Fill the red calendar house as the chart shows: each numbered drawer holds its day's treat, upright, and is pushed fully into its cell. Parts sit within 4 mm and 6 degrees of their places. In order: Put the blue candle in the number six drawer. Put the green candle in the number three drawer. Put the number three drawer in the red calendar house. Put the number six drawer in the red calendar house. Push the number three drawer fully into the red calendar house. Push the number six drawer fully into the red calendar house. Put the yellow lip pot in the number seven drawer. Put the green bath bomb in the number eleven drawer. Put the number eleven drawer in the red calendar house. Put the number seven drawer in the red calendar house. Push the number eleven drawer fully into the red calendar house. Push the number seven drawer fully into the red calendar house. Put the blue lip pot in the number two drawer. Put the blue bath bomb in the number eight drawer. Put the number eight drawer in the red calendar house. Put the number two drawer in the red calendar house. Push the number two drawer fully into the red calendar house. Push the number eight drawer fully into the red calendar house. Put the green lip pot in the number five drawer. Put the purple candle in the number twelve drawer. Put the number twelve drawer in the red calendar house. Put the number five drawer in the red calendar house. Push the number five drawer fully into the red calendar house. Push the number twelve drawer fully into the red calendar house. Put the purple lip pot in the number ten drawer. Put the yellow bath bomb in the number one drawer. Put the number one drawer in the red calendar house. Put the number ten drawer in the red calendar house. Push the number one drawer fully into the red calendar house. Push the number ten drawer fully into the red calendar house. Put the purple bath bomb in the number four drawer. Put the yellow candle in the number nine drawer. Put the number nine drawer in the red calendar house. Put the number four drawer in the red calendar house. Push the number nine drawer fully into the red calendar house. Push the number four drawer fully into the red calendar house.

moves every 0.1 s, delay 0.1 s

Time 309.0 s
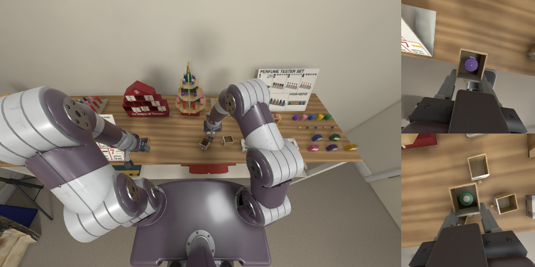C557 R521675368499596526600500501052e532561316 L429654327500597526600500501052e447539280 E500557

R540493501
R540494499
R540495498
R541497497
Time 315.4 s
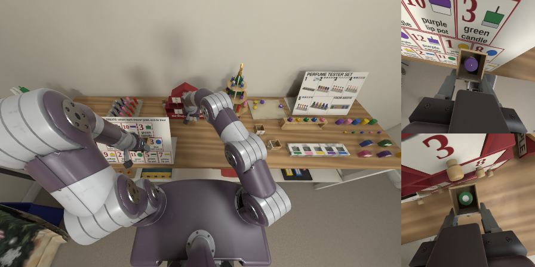C557 R492676394504597525599499485052e516581328 L429653327500597526600500501052e448539278 E500557

hold
hold
R503501500504500500500
R503502500507500500500
R503503500508500499500
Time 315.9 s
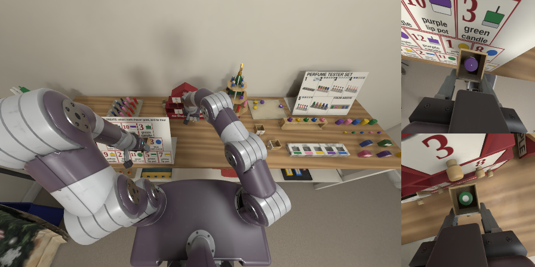C557 R492677395504596527599500485052e516581328 L429653327500597526600500501052e448539278 E500557

R503502500508500499500
R503502501507500500500
R502501503505500500500
R502501505
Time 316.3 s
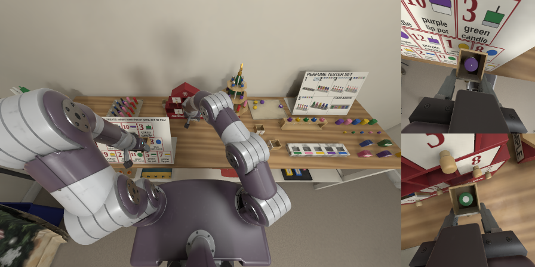C557 R493678395505593537599501485052e516580326 L429653327500597526600500501052e448539278 E500557

R501499506
hold
R501499501
R499500500
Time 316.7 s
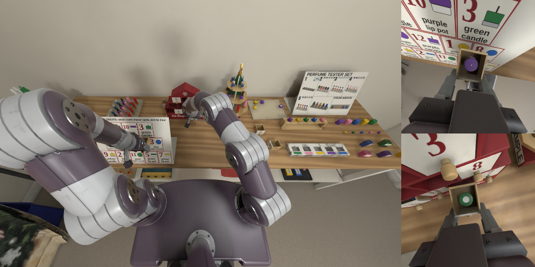C557 R493679398505592539599501485052e516581327 L429653327500597526600500501052e448539278 E500557

R498502500500499500500
R499501501498497500500
R500500502496495501500
R501498503494493501500
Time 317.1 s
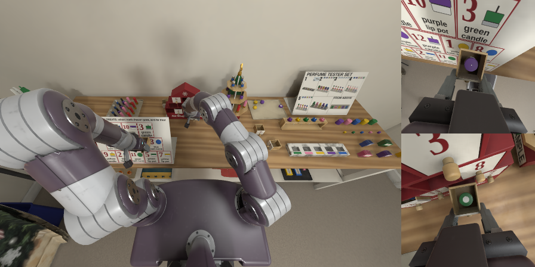C557 R493679398505592538599500487052e515582328 L429653327500597526600500501052e448539279 E500557

R503497505494491501500
R503497507495492500500
R503497507497495500500
R502497504
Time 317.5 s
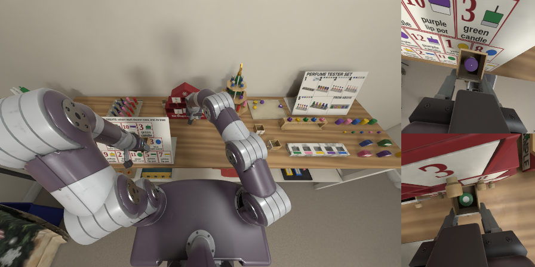C557 R494678400501595530600500497052e518583331 L429653327500597526600500501052e448539279 E500557

hold
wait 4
R500498498
hold
hold
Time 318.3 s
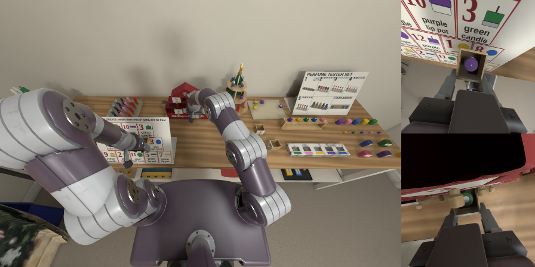C557 R495678401500596529600500499052e519584331 L429653327500597526600500501052e448539278 E500557

hold
R501498504
R501498509500499500500
R501498512
R500499512
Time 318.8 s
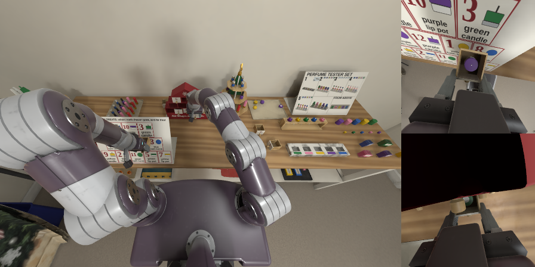C557 R495678403500596528600500499052e519585332 L429653327500597526600500501052e448539278 E500557

R500499508
R500498504499500500514
R500498503498500500510
hold
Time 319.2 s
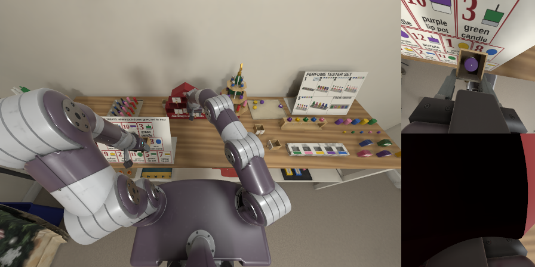C557 R494678406500596529600500499057e519588334 L429653328500596526600500501052e448539279 E500557

R502502499498500500500
R502501497
R502501486
R502502474
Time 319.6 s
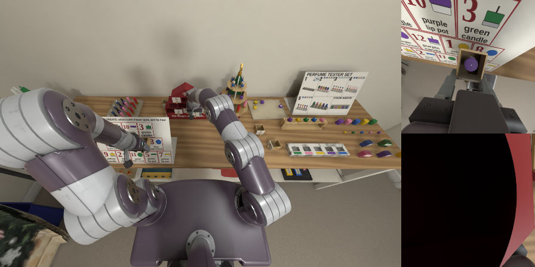C557 R494677406500596529600501500062e519588333 L429653327500597526600500501052e448539279 E500557

R502507475503500500500
R501510483506500500500
R500509492
R500503497502500500500
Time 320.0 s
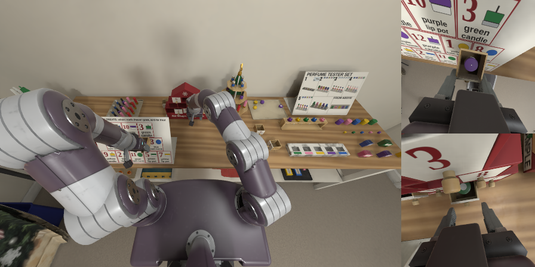C557 R495680398500594533600500499062e518582330 L429653327500597526600500501052e448539278 E500557

R501500499
hold
hold
R501499499500500500460
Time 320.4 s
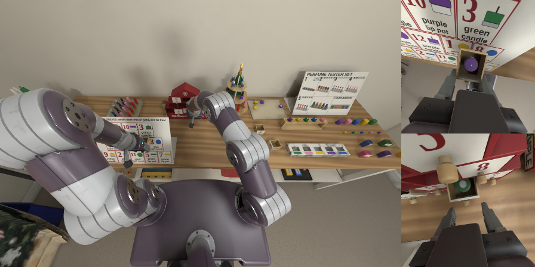C557 R495681397500594534600500499062e518582329 L429653327500597526600500501052e448539278 E500557

R501499499500500500460
R501499499500500500460
R501499499500500500481
hold
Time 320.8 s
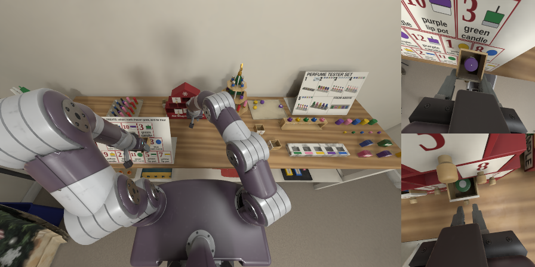C557 R495681397500594534600500499018e518582329 L429653327500597526600500501052e448539278 E500557

hold
R501499500
R501499505
R501499510
R500499513
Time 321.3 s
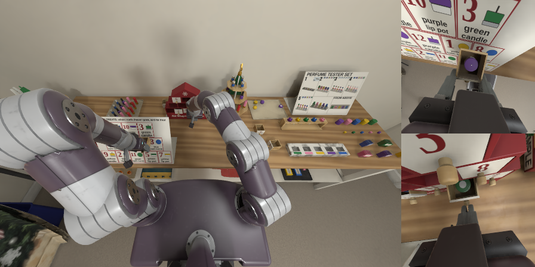C557 R495681398500594534600500499004e518582329 L429653327500597526600500501052e448539278 E500557

R501499513
R501498513
R501498513
R500499508
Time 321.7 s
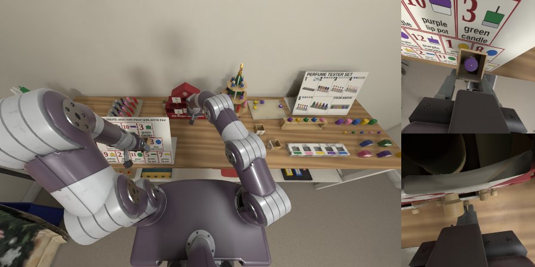C557 R495681404500594534600500499004e518586332 L429653327500597526600500501052e448539278 E500557

hold
hold
hold
R511496490 L502486501
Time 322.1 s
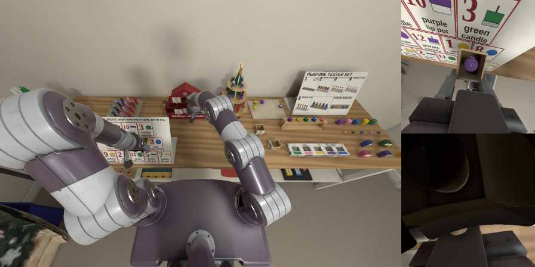C557 R495681406500594534600500499004e518589333 L429653327500597526600500501052e448539278 E500557

R524493481501499501500 L504472503
R538490474 L508466507
R548488472 L511466513500499500500
R552488472 L513468518
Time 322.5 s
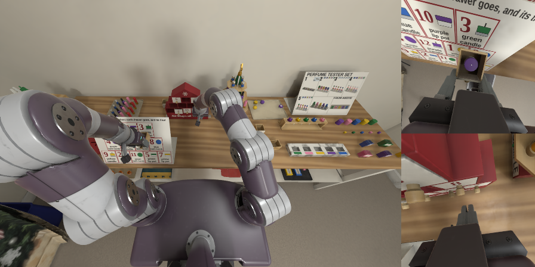C557 R506678398499594535600501500004e523579330 L431642330499597526600500501052e452535273 E500557

R552488473 L515470521
R552488474 L515471522500499499500
R553488473 L516471522
R552488473 L516471522501499500500
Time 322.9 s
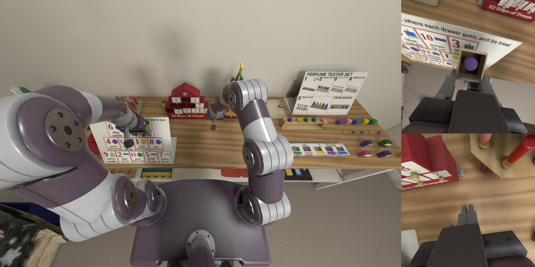C557 R527673388498594535600501500004e535566325 L437630338499597525600500503052e454533270 E500557

R552488473 L516471521501499500500
R552488473 L515471521
R552488474 L515472522500499499500
R552488474 L515474523
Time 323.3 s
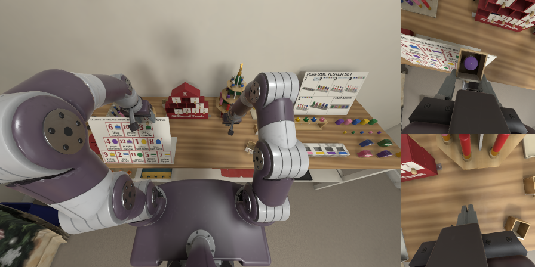C557 R548668377499594535600501500004e547557319 L443618348499597526600500504052e454533271 E500557

R551489474 L516476524501499500500
R546490475 L518480526501499500500
R538492479 L520486528501499500500
R523496487 L521494530501498499500
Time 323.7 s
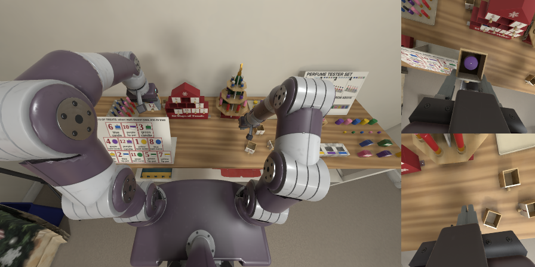C557 R567663367499594535600501500004e558553308 L450609359498597525600500506052e455533277 E500557

L521500531501498499500
L520507531500498500500
L520512529
L519514528501499500500
